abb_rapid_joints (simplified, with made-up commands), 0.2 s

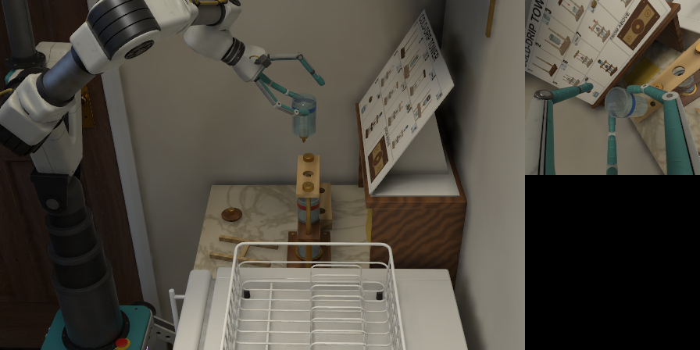R joints 137 19 -117 108 -107 56 87, 627 63 386, 76 17 -63, -61 -13 -78, 70, tips 0 -50 200, 33 19 200, -32 17 200. Torso joints 322. Base. Camera 648 -1399 1134, -8 83 -55, 100 6 -4
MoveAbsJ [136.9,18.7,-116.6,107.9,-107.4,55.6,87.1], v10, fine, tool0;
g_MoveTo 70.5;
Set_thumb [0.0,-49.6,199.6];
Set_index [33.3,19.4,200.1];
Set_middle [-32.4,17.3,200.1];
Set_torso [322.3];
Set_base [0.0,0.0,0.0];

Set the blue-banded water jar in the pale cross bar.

MoveAbsJ [140.9,24.7,-118.1,110.5,-104.5,58.8,85.5], v300, fine, tool0;
g_MoveTo 55.3;
Set_thumb [0.0,-49.8,199.7];
Set_index [19.1,16.6,197.9];
Set_middle [-19.2,14.7,197.9];
Set_base [-0.1,-0.1,0.0];
